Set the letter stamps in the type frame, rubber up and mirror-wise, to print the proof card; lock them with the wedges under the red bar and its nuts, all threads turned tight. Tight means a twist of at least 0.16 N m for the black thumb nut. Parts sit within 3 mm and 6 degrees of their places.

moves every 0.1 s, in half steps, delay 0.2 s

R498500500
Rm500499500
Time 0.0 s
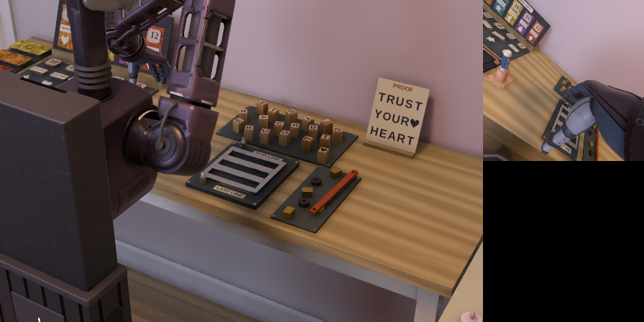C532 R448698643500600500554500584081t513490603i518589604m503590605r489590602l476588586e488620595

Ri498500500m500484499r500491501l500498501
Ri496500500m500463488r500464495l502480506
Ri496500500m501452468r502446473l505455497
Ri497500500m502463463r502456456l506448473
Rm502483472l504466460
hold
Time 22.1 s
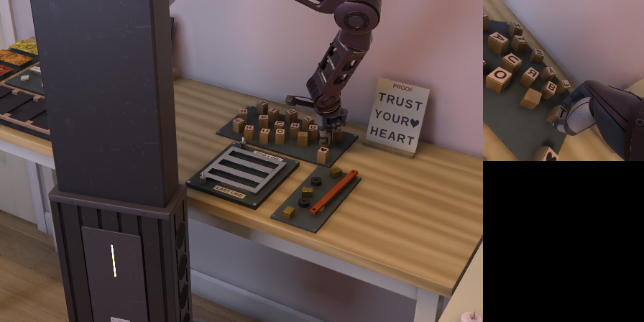C532 R552748674500600500536500593010t512523604i513554605m505537559r492534553l483533548e557645624

R459468472500506500500
R439484457500510500500t501514496m500500498r500500498l500501498e501496488
R421496442500512500500e495512491
R408500436500512500500e489526491
R404500432500512500500m500501498r499501499l500501499
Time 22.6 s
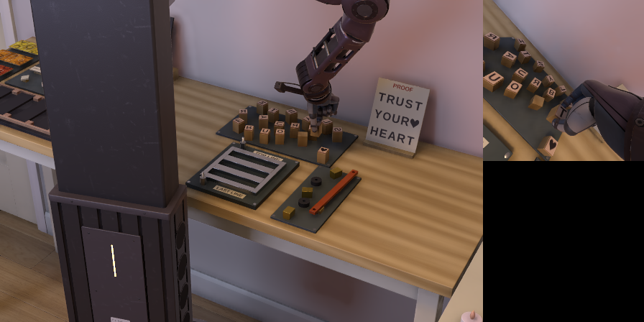C532 R544738668500600500541500591010t513523604i513554605m505537555r492534550l482534545e560638620

R415500439500512500500
R430504452500510500500
R452516467500508500500
R472526481r500501499
R487528493
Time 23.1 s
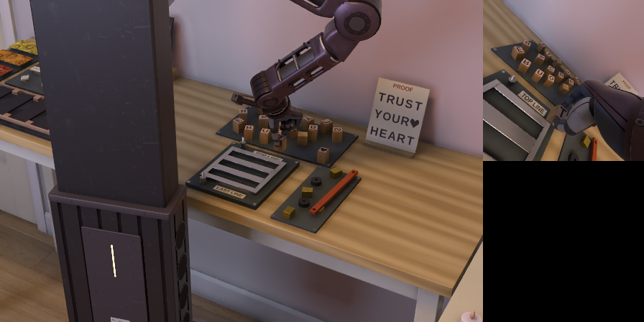C532 R521738652500600500550500586010t513523604i513554605m505538553r491534548l482535543e555647617

R496524498
R498514502
hold
hold
hold
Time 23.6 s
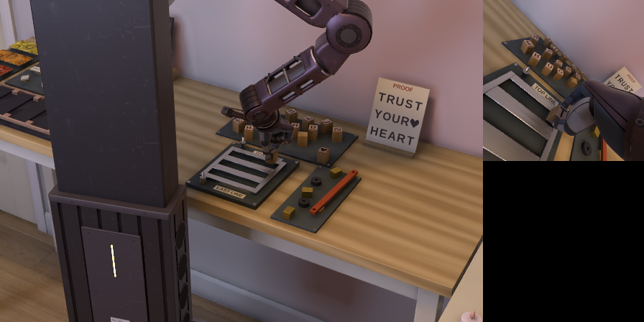C532 R518744649500600500552500585010t513523604i513554605m505538553r491535547l482535543e552653618

R498502500
R500506500
R500510500498500500500
R500512500
R498512500
R498510500
R500508500
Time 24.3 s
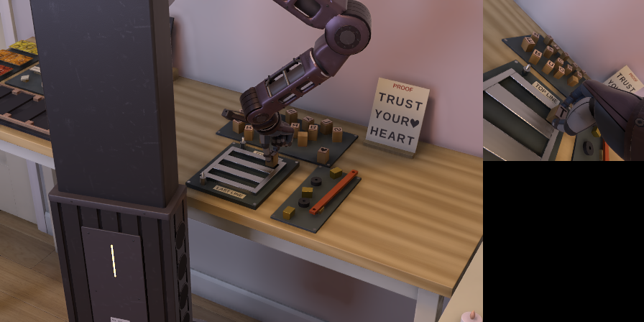C532 R518746649500600500552500585010t513523604i513554605m505538553r491535547l482535543e551654618

R502506500e499502508
R502504500
R500504500t501511497i502489497r500501500
R500504500t500504499i500496499
Rt500499500i500501500r500499500
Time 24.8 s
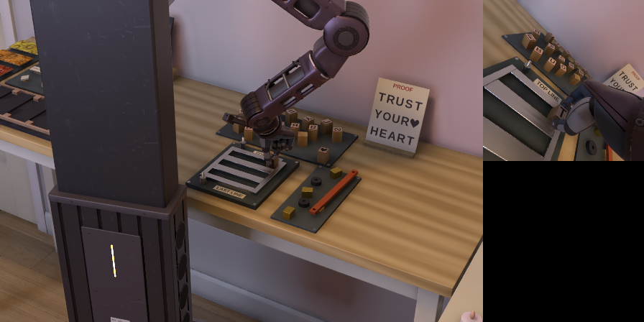C532 R518748649500600500552500585010t513523604i513554605m505538553r491535547l482535543e551655619

Rt500497500i500503500r500499500
Rt500496500i500504500
hold
Ri500503500m500499502r500500501l500500501
R498498500m500499506l500499503
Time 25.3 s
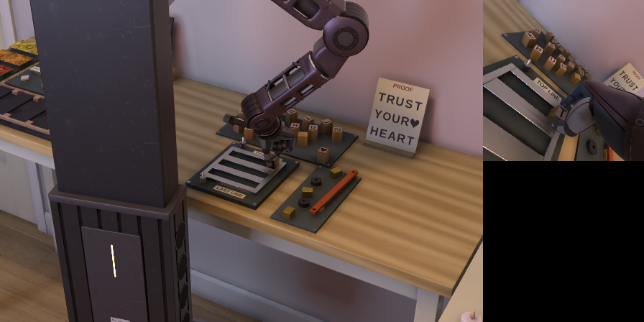C532 R519749649500600499552501585015t513520604i513557605m505538553r492535547l482535543e551655619

R498486500m500498506r500499505
R498474502t500498500i500503500m500499506r500499504l501498504
R495470513500496498500m500500504l500499503
R489472527500492500500m500501503r500500502l500500502
R480484551500486500500m500501502r500500502l500500501
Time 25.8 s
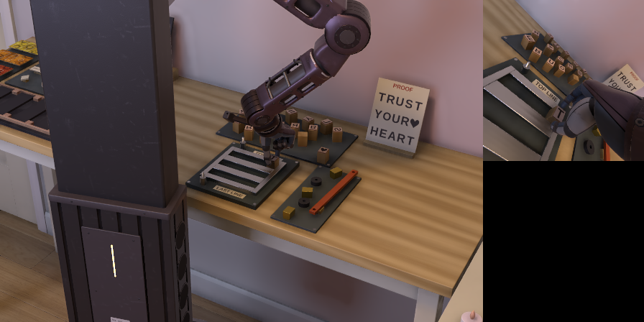C532 R519746649500600499552501585017t512518604i513561605m505536559r492534551l482534546e552653618

R472494576500478500500l500500501
R463500601500472500500r500500502l501499502e492514557
R457500618500470500500r500500502l501500501e488518572
R460504613500472500500l501500501e486516570
R466508592500476500500e484512558
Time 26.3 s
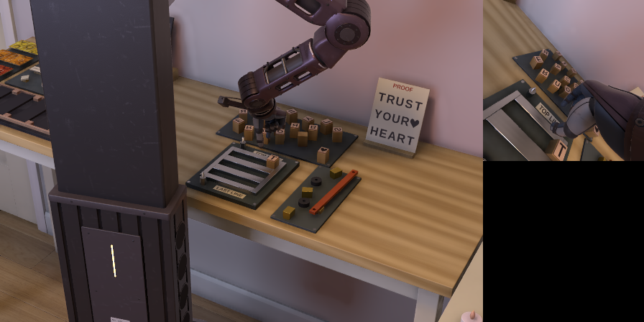C532 R513742664500600500538500593021t512517604i513563605m505536562r492534554l482533549e552654626

R475510563500482500500
R484510538502488500500
R492504517
R496500504
hold
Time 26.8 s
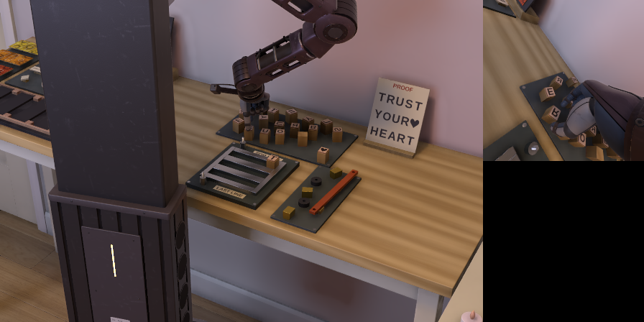C532 R506745686501600500519500598021t512517604i513563605m505537562r492534556l482533550e548658640

hold
hold
R498512500
R498524500t500504500i500495500
R498526500
R498520500t500504500i500495500
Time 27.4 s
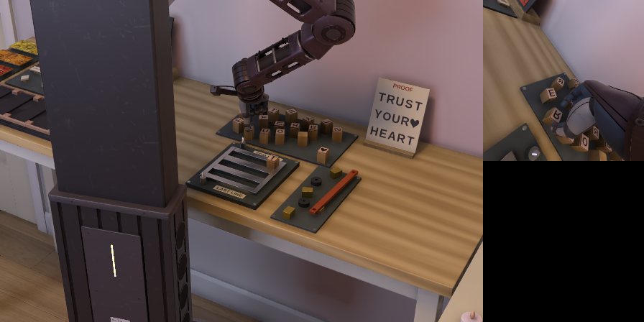C532 R505747687501600500518500598021t512517604i513563605m505537562r492534556l482533550e547658640

Rt500504500i500495500
R500502500i500495500
R498500500t500503500i500495500
Rt500501500i500497499
R498500500t501507499i501492498m500500499r500500499l500500499
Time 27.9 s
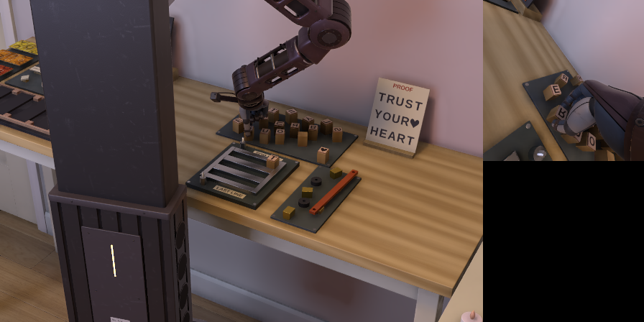C532 R505750687500600500518500598012t512522604i513556606m505537562r492534556l482533550e545661640

Rt501513496i502488496m500500497r500500497l500500498
R500498500t501515496i502486496
R498488500t501516495i502485495m500500497l501500498
R498474500500498500500t501515496m500500497r500500498l501500498
R500456498500496500500r500500498e524470497
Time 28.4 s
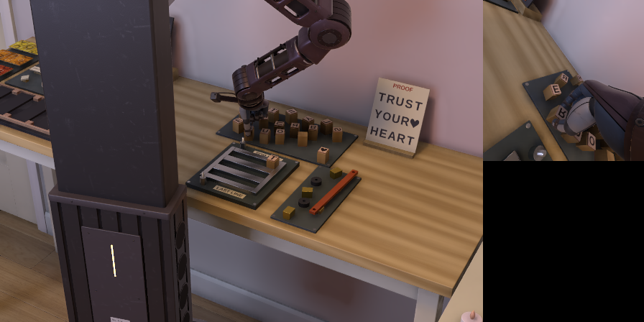C532 R505750686501600500518500598010t513523604i513554605m505537559r492534553l482533548e545661640

R501446490498490502500m500500497r500500498l500500498e529462493
R505454469498474500500e536456476
R510470445500456500500m500500498r500500498l500500498e536452462
R515486420502438500500m500500498r500500498
R519496399500424500500
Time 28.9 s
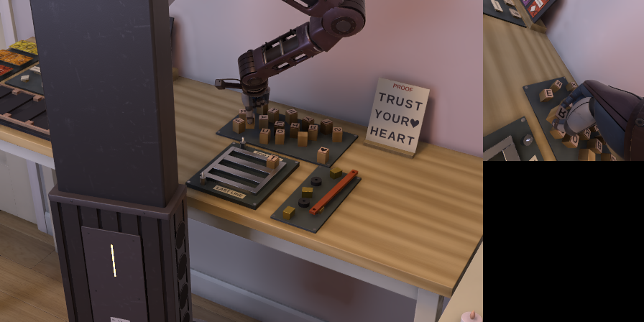C532 R506739682500600500504500600010t512523604i513554605m506537556r492534551l482533546e552653637

R520500393500416500500
R519500401500416502500m500501499r500501499l500501499
R512500426498418502500
R509500451498422500500
R505502475498422498500
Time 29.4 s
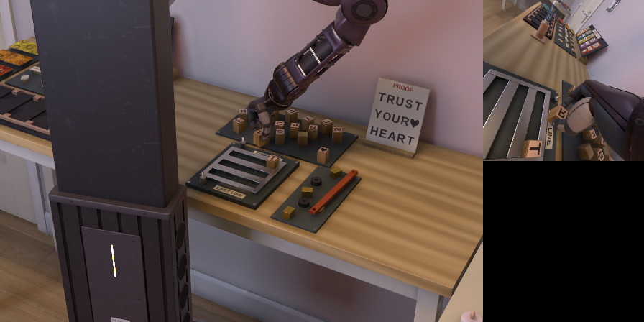C532 R511738657500600501438499578010t512523604i513554605m506537553r492534549l482534544e559640622

R503500490498418498500r499501499l500501499
R498498500498416500500
R496500502498416500500
R496500502500416500500
R496498502500416500500
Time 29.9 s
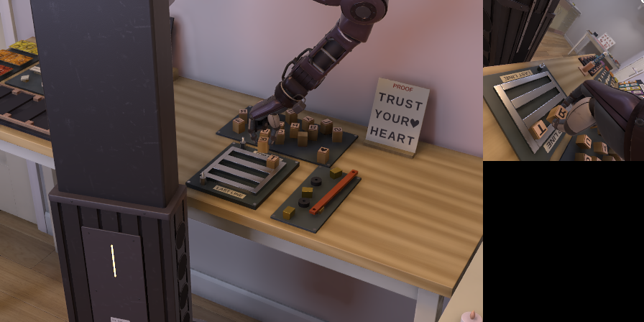C532 R513738652500600500401500514010t512523604i513554605m506538553r491535547l482535543e559639621

R498498500498416500500
R498500500498416500500
R498500500498422500500
R496500500498428500500
R496510500500442500500
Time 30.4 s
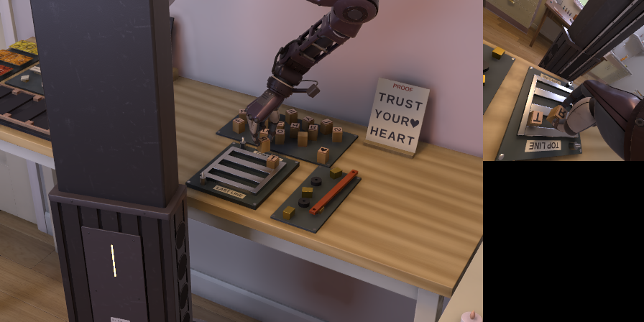C532 R513738652500600500420500441010t512523604i513554605m506538553r491535547l482535543e557644633

R498522500500464498500
R498528498500482498500
R498526498
R498516498
R496506500500500500500
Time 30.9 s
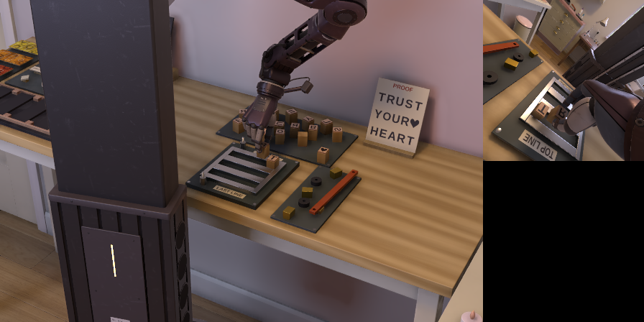C532 R513742652500600500447500415010t512523604i513554605m506538553r491535547l482535543e553649642

hold
hold
hold
R500504500
R500508500
R500510502
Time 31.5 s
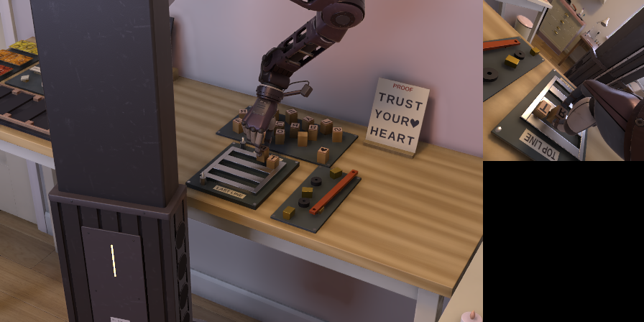C532 R513744652500600500448500415010t512523604i513554605m506538553r491535547l482535543e552651643

R500510502
R500510500
R500510500
R500508500
R500506500
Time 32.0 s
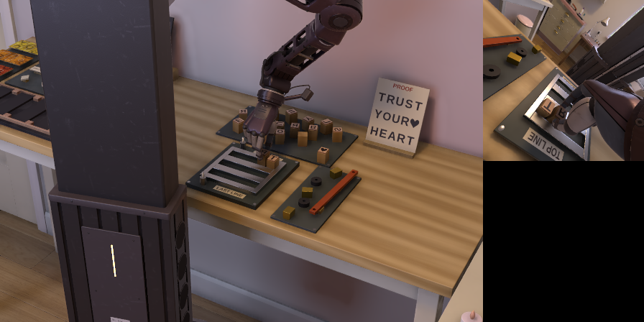C532 R513747652500600500447500415010t512523604i513554605m506538553r491535547l482535543e551652643

R500504498
R502504498t501511497i502490497r500501500
Rt500503499i500497499r500501500
R498502500t500499500i500501500r500499500
Rt500496500i500503500r500499500
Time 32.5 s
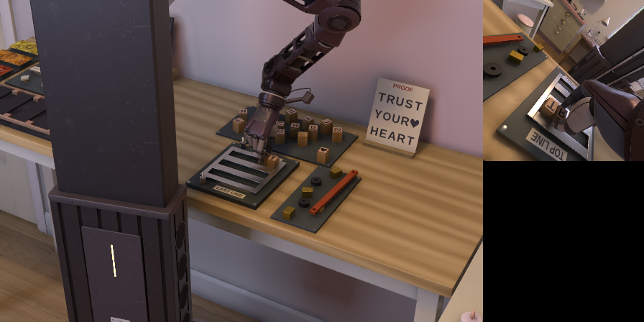C532 R514749652500600500447500415010t512523604i513554605m506538553r491535547l482535543e550653643

R498500500t500495500i500504500
hold
Rt500498500i500503500m500499502r500500502l500500501
R498496500m500500505r500501504l501498502
R498486500m500500505r500499504l500498504
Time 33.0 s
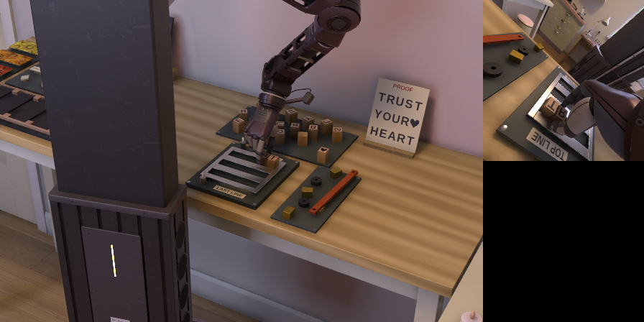C532 R514749652500600500447500415018t512518604i512559605m506538553r491535547l482535543e550653643

R498474500500502500500t500498500i500502500m500500505l500499503
R498470500500510500500m500499504r500500502l500500502
R498472500500522500500m500499504r500500502l500501503
R498484500500542500500
R498494498498562500500r500500502l500500501
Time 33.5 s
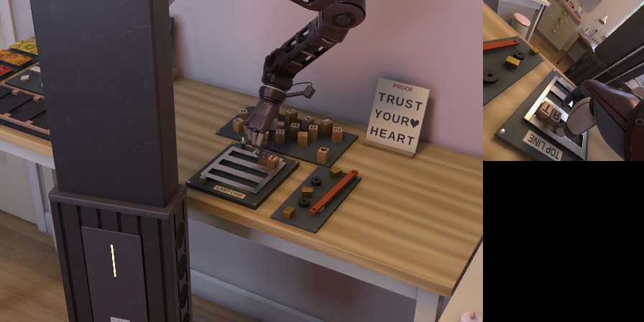C532 R514744652500600500443500418020t512516604i512562605m506537560r492534552l482533547e552650641

R500500500500576500500r500500502l500500501
R500500500500584500500
R498500500500586500500
R498500500500584500500
R498498500502586500500l501499500
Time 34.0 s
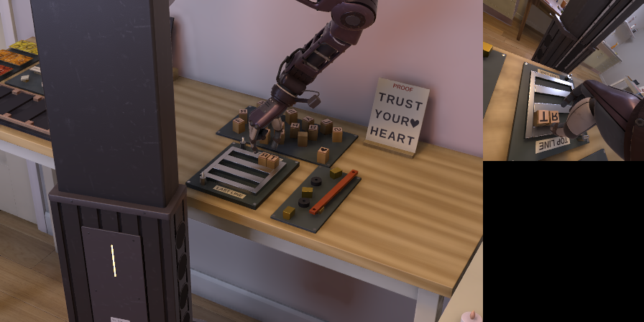C532 R514742652500600499405500468021t512516604i512562605m506536562r492534555l481534549e556646631

R496498500502586500500l501499501
R498500500500586500500
R496500500500584500500
R496498502500584500500
R497500508500584498500
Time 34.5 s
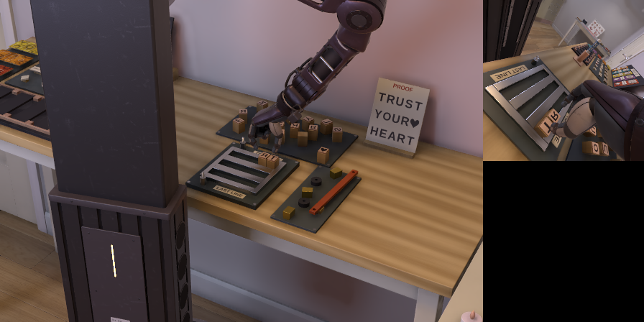C532 R514742652500600500411500545021t512516604i512562605m506536562r492534555l482533550e558642618

R499502528500584498500
R498502555502586500500
R499504583502586500500
R502506602500584498500
R502508602500578498500
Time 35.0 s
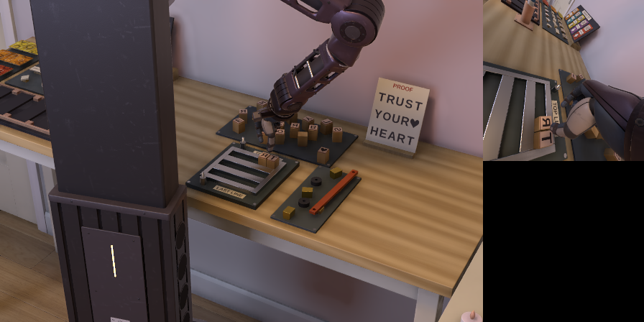C532 R514743659499600500469500595021t512516604i512562605m506536562r492534555l482533550e555646610

R500506593500570498500
R499504566500552498500
R501502540502530498500
R500502518502514500500
R499500506
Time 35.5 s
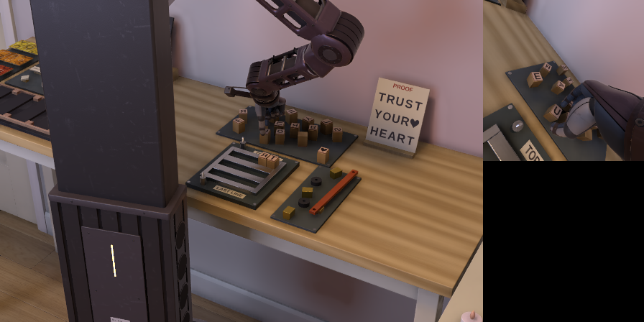C532 R515745681500600499529501596021t512516604i512562605m506536562r492534555l482533550e547660618

hold
hold
R496512502
R498522500t500505500i500495500e493510509
R498524500500500498500
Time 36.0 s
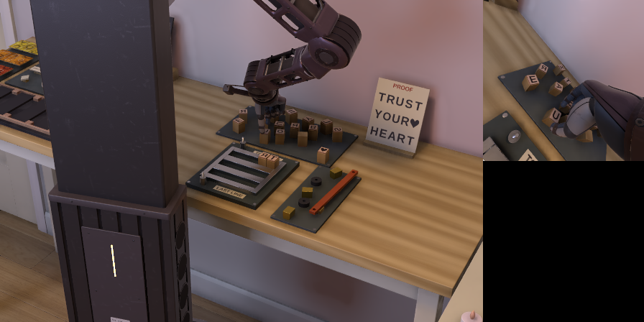C532 R515745682500600500533500595021t512516604i512562605m506536562r492534555l482533550e546662619

R500520502i500495500
R498512500t500504500i500495500
Rt500504500i500495500
R498500500i500495500
Ri501496499
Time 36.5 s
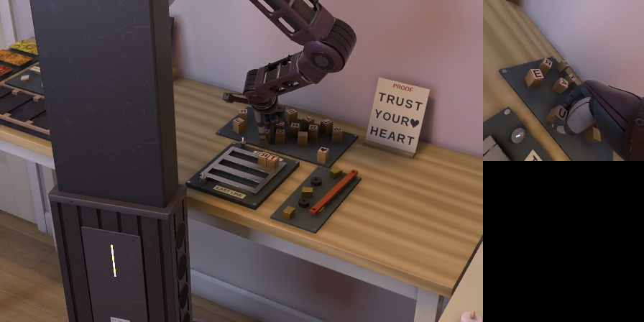C532 R515750682500600500532500595012t512521604i513556606m506536562r492534555l482533550e544665620

Rt501508498i502491497m500500498r500500499l500500499
Rt501514496i502486495m500500497r500500497l500500498
R498498500t502515495i502486495l501500498
R498488500t502516495i502486495m500500497l501500498
R498476500m500500497r500500498l501500498
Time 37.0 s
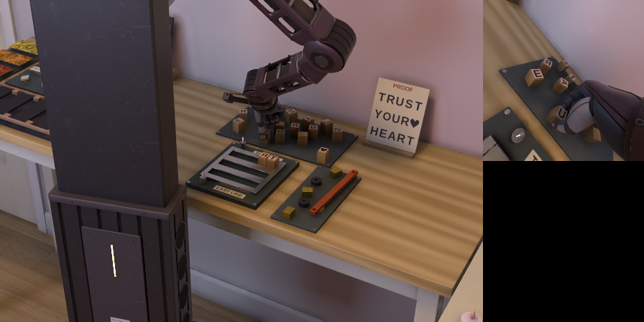C532 R515750682500600500532500595010t512523604i513554605m506536560r492534554l482533549e544665620

R498460498t501515496r500500498l500500498
R497448492500502500500m500500497r500500498l500500498
R493454477500506500500
R487468457500510500500m500500497r500500498l500500498
R480482432500516500500
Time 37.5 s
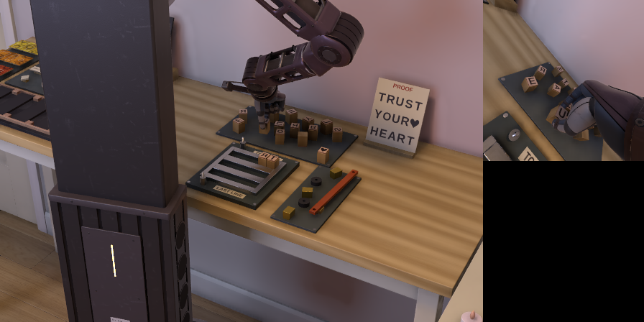C532 R515741681500600500534500594010t512523604i513554605m506536556r492534551l482533546e547661619

R476494414500520500500e495494458
R476500412500520500500t502515496m500501499r500501498l500501499e492498461
R480504426500518500500e488502465
R484516447500514500500e485508476
R488528469500508500500
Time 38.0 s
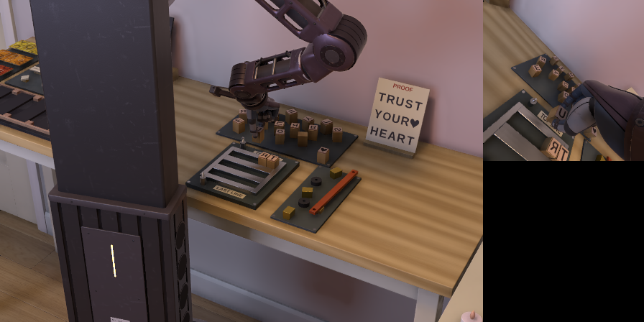C532 R510738661500600500548500588010t512523604i513554605m506537553r492534548l482533544e547658609

R494530487
R498524498
R498512502
R498504502i502486496r499501499l500501499
hold
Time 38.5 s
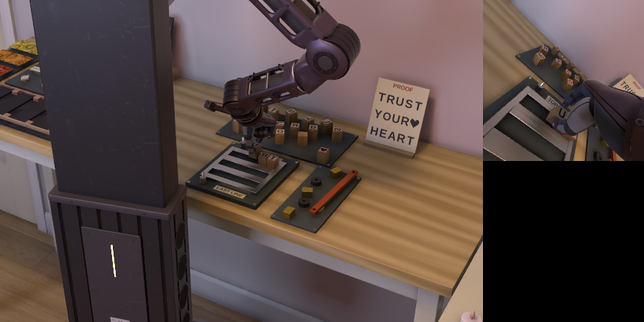C532 R508744655500600500552500585010t513523604i513554605m506537553r492535548l482534544e543661605

hold
hold
R500504500498500498500
R500508500
R500512500
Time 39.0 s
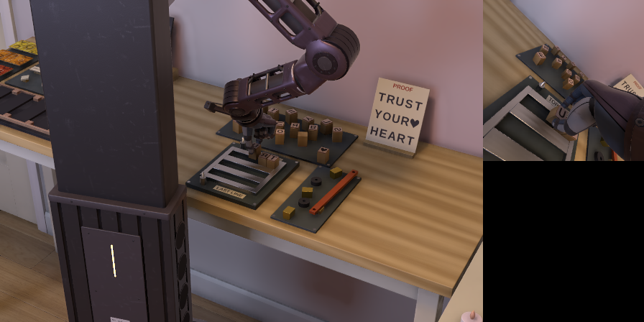C532 R508744655500600500552500585010t513523604i513554605m506537553r491535547l482535543e543661605

R500512500
R500510500
R500508500
R500508500
R500506500
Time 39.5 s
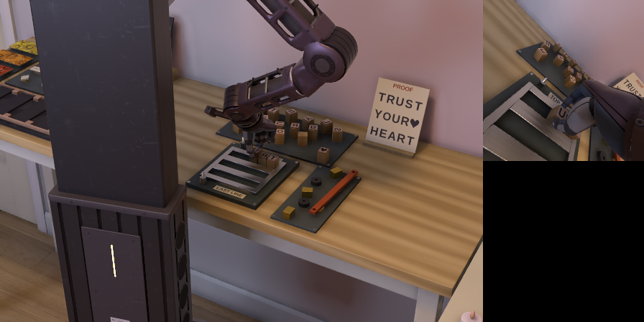C532 R509747655500600499552500585010t513523604i513554605m506537553r491535547l482535543e542662606

R502504500
R500504500t500507498i501492498
Rt499500500i500499500
R498502500t500498500i500502500
Rt500496500i500504500
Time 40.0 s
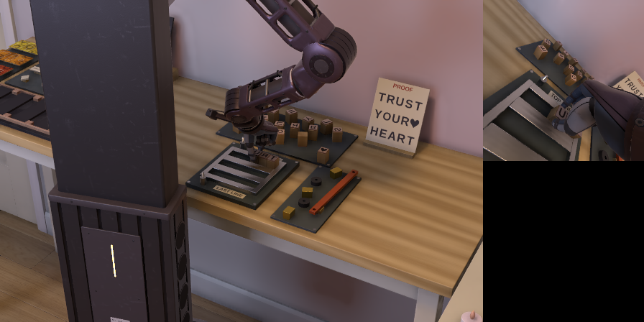C532 R509748654500600499552500585011t512523604i513554605m506537553r491535547l482535543e542663606

Rt500496500i500504500
hold
Rt500499500i500503500m500499504r500498502l500500501
R498494502m500499506r500499505l501498505
R498482502m499499506l500499503
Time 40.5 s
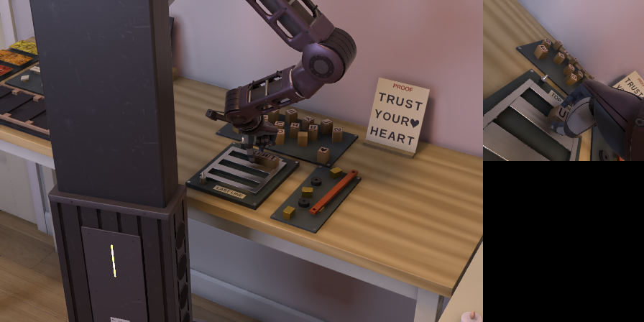C532 R509749654500600499552500585018t512518604i512559606m506537553r491535547l482535543e542663605

R502474504498504500500t500498500i500502500m499500505r500500503l501498503
R509470507498508500500r500500502l500499503
R524476515500516498500m500500502l501499504
R543488525500530500500t501499500m500500502r500500502l500500502
R565496539500542500500l500500501
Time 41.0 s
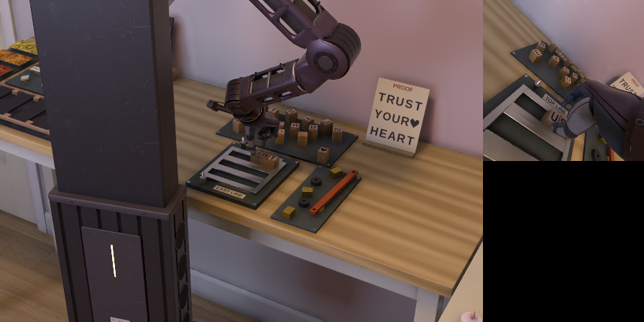C532 R511743655500600499556501583020t512517604i512562606m505536561r491534552l482532548e544661605

R584500551500552498500r500500502
R597500557502556500500e510500533
R603500561502558500500e510500539
R603498561500558498500
R601500559500556498500
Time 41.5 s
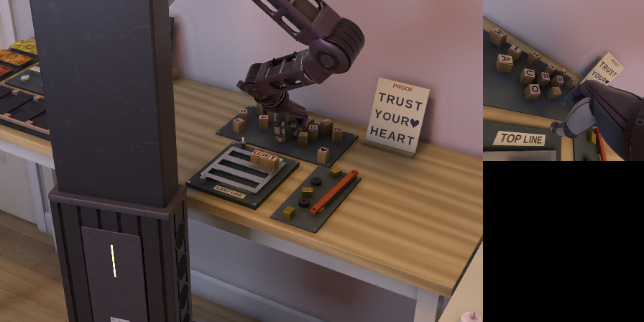C532 R532742667500600500586500552020t513516604i512563606m505536562r491534555l482532550e546660610

R593504556500554500500
R578508546500550500500
R556508534500540498500
R537508522500526498500
R519504512500514498500
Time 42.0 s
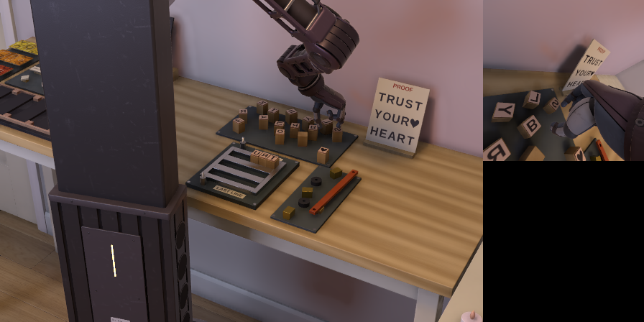C532 R556744681499600500600501505021t513516604i512563606m505536562r491534555l482532550e545664622

hold
hold
hold
R500512500500502500500
R502522500t500504500i500494499
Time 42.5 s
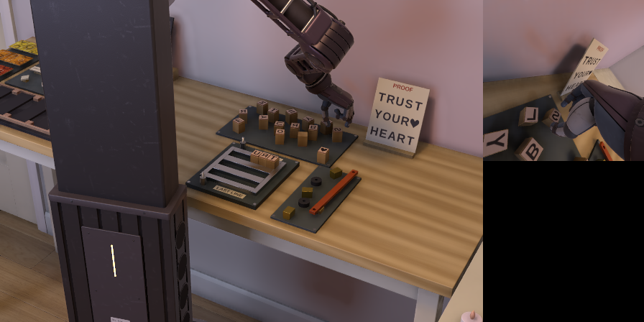C532 R560745683500600499600500495021t513516604i512563606m505536562r491534555l482532550e543666626

R500524502
R498520500t500504500i500494500
R498512500t500504500i500496500
R498504500i500496500
Rt499503500i500495500
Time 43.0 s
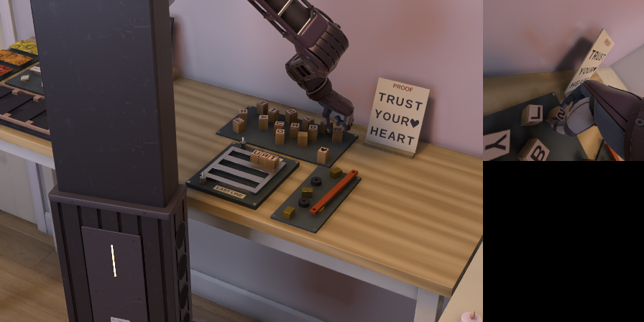C532 R561750683500600499600500494014t513520604i513557605m505536562r491534555l482532550e540668628

Rt499500500i500499500
Rt500506498i501494498m500501499
Rt502512497i502489496m500500497r500500498l501501498
R498498500t502515496i502486496
R498486500i502487496m500500497r500500498
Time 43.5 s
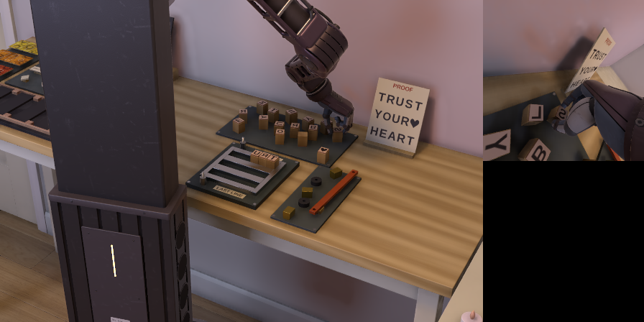C532 R561750683500600500600500495011t512522604i513555605m505536562r491534555l482532550e540668628

R498472500t501514496i502487496m500500497r500500498l501500498e517482494
R494456499502498500500r500500498
R487444493500494500500m500500497r500500498l500500498
R468454485500482500500
R447472478500468500500m500500497r500500498l500500498
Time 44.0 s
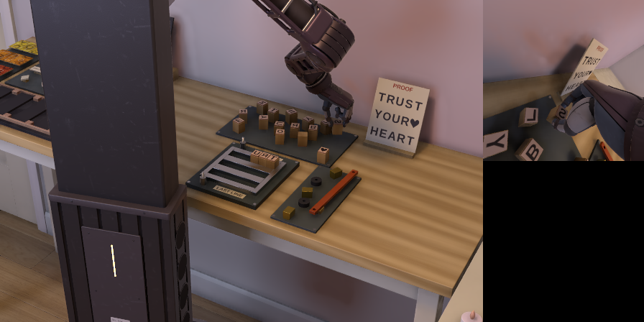C532 R560743683500600500600500496010t513523604i513554605m505536557r491534552l483533546e543665626

R420488465500454500500
R396496455500446500500
R382500449500444500500m500501498r500501498l500501499e500494462
R377500447500442500500e496498468
R377502447500442500500
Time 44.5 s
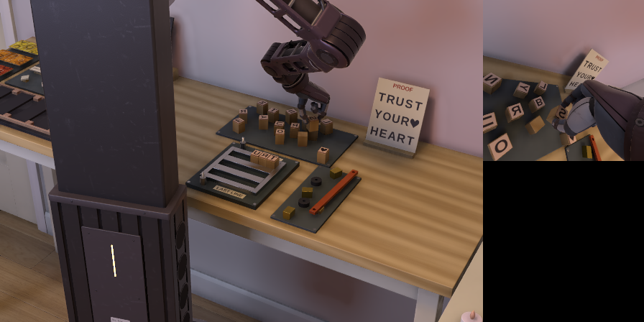C532 R541738674500600500595500532010t513523604i513554605m505536554r492534549l482533544e547660616

R380502449498442500500
R392500454498446502500t502514496r500501499l500501499
R411502464500450502500
R437514475500462502500
R462526484500476500500
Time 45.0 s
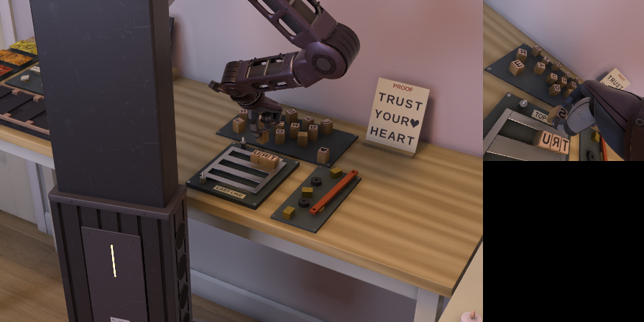C532 R510738661500600500566500575010t513523604i513554605m505537553r492535548l482535543e543662608

R481530494
R494526499
R498514502
R500504502
hold
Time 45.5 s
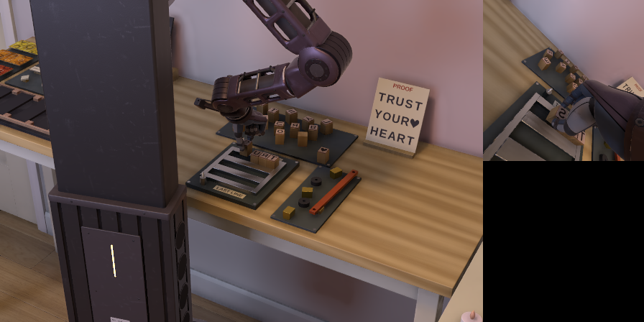C532 R503744658500600500554500584010t513523604i513554605m505537553r492536547l482535543e540665607

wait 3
R500500502
hold
hold
R498500502
hold
hold
R500504500500498498500
R500510500e501502508
R502512500500500496500
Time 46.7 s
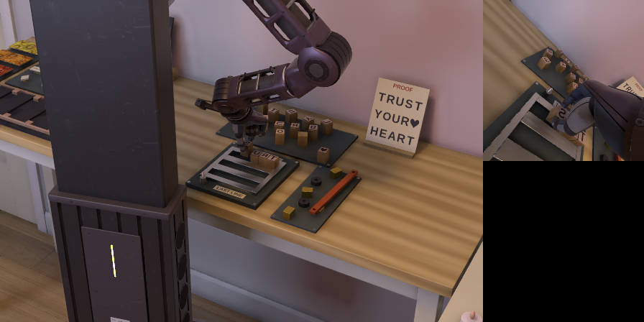C532 R503744658501600500554500584010t513523604i513554605m505537553r492536547l482535543e540666607

R502510500498500496500
R500510502
R500510502
R500508500
R500508500
